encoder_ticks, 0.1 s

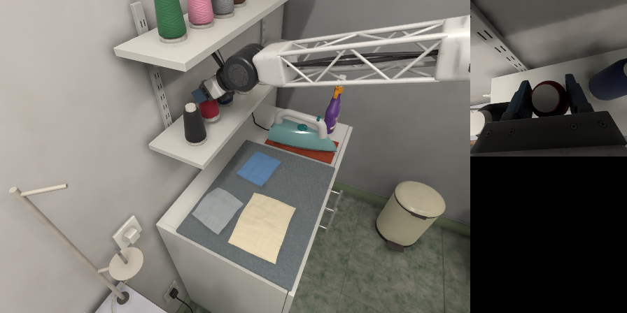R joints 75 21 6 79 0 19 1, 294 -1054 432, 20 -79 -58, -97 -25 0, 51. Camera 691 -476 825, -47 -54 -69, -73 69 -4
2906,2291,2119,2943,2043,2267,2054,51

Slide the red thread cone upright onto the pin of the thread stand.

2904,2231,2133,3007,2038,2252,2059,43
